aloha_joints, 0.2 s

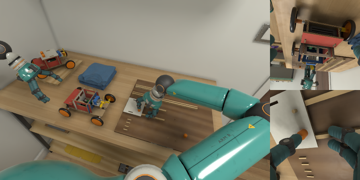R joints 124 96 -100 123 -80 56 -9, 476 -250 42, 18 26 -95, -48 -82 -32, 39, tips 0 -29 146, 12 27 146, -12 28 147. L joints 112 86 -74 99 -49 72 31, 515 192 139, -4 -57 -82, 100 -7 0, 120, tips 0 69 145, 12 -68 146, -12 -68 146. Torso joints 356. Base. Camera 40 -194 621, 71 -1 -71, 2 -100 3
[1.956, 1.494, -1.288, 1.724, -0.858, 1.257, 0.540, 0.95, 0.000, 0.069, 0.145, 0.012, -0.068, 0.146, -0.012, -0.068, 0.146, 2.164, 1.669, -1.741, 2.143, -1.392, 0.974, -0.158, 0.31, 0.000, -0.029, 0.146, 0.012, 0.027, 0.146, -0.012, 0.028, 0.147, 0.356, 0.000, 0.000, 0.000]

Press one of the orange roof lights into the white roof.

[1.955, 1.493, -1.288, 1.722, -0.858, 1.257, 0.539, 0.95, 0.000, 0.069, 0.145, 0.012, -0.068, 0.146, -0.012, -0.068, 0.146, 2.163, 1.657, -1.745, 2.141, -1.399, 0.982, -0.147, 0.31, 0.000, -0.029, 0.147, 0.012, 0.025, 0.146, -0.012, 0.026, 0.147, 0.356, 0.000, 0.000, 0.000]
